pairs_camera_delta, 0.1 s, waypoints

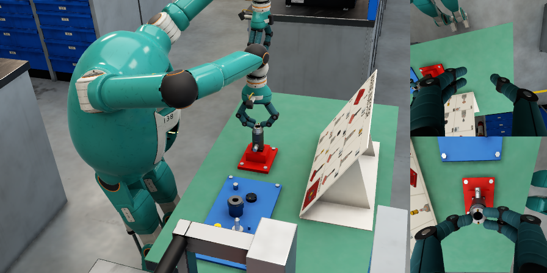R 162 -32 1495, 8 84 54, -94 -11 31, 16, tips 0 -18 130, 12 14 131, -12 15 131. L 193 -293 1655, 7 83 55, 57 -49 66, 42, tips 0 30 146, 12 -29 147, -12 -30 147. Base. Camera 1849, -7 -83 -56

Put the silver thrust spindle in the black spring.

R: position x=+0 y=+0 z=+0 grip=+2 thumb thumb_x=+0 thumb_y=-1 thumb_z=+0 index index_x=+0 index_y=+3 index_z=+0 middle middle_x=+0 middle_y=+2 middle_z=+0 | L: position x=+0 y=+1 z=+0 thumb thumb_x=+0 thumb_y=+0 thumb_z=+0 index index_x=+0 index_y=+0 index_z=+0 middle middle_x=+0 middle_y=+0 middle_z=+0 | base forward=+0 left=+0 turn_left=+0.0
